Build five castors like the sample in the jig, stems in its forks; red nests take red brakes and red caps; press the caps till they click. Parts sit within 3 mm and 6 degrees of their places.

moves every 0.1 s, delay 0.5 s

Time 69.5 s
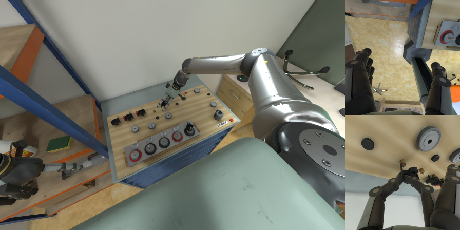C554 R493651385459591507456487411000t500494644i523592638m500507646r477593637e582555344 L400611265501600500590500543126t500576645i523426647m500426647r477426647e364525203

R501494446500500500500e509501496
R502496447i500501499r500497501e505500498
R502497448500500501500i500500499e503502498
R501497452i500499500r500498501
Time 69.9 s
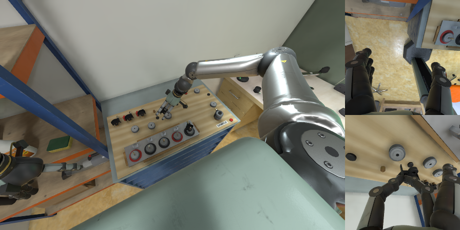C554 R493646363459591508456488411000t500494644i523587641m500507646r477587641e591553340 L400611265501600500590500543126t500576645i523426647m500426647r477426647e363525204

R501500458i500497502r500496502
R501501471i500495502
R501501481
R501500491i500498501
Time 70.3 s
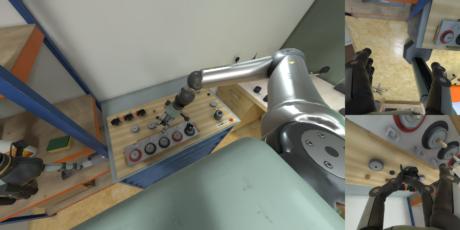C554 R493644340458590508456488411000t500494644i523585642m500507646r477582643e594553339 L400611265501600500590500543126t500576645i523426647m500426647r477426647e363525204

Ri500498501r500499500
hold
hold
R500504499499499503500
